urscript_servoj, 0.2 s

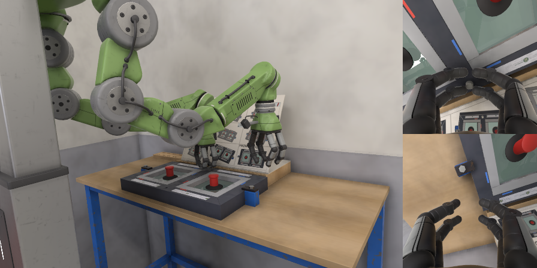R joints 20 -14 65 68 105 165 12, 455 -336 121, 0 0 -100, 31 95 0, 34, tips 18 -25 147, 18 25 146, -18 25 147, -18 -25 146. L joints -34 4 50 50 132 132 46, 474 -71 54, 0 0 -100, 50 87 0, 6, tips 19 11 131, 18 -11 131, -18 -12 130, -18 12 131. Torso joints 715. Base. Camera -316 -739 351, 75 64 -16, 64 -76 -7
servoj([0.3549, -0.2459, 1.1269, 1.1882, 1.8306, 2.8802, 0.2174]) # right
rq_move(187) # right
set_thumb([0.018, -0.025, 0.147]) # right
set_index([0.018, 0.025, 0.146]) # right
set_middle([-0.018, 0.025, 0.147]) # right
set_ring([-0.018, -0.025, 0.146]) # right
servoj([-0.5974, 0.0760, 0.8710, 0.8759, 2.3037, 2.2970, 0.8090]) # left
rq_move(243) # left
set_thumb([0.019, 0.011, 0.131]) # left
set_index([0.018, -0.011, 0.131]) # left
set_middle([-0.018, -0.012, 0.130]) # left
set_ring([-0.018, 0.012, 0.131]) # left
set_torso([0.715])
set_base([0.000, 0.000, 0.0000])

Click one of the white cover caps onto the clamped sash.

set_thumb([0.018, -0.024, 0.147]) # right
set_index([0.018, 0.024, 0.146]) # right
set_ring([-0.018, -0.024, 0.146]) # right
servoj([-0.5984, 0.0793, 0.8675, 0.8739, 2.3046, 2.2957, 0.8112]) # left
rq_move(254) # left
set_thumb([0.019, 0.008, 0.131]) # left
set_index([0.018, -0.007, 0.131]) # left
set_middle([-0.018, -0.007, 0.130]) # left
set_ring([-0.018, 0.007, 0.131]) # left
set_base([0.000, 0.000, 0.0001])
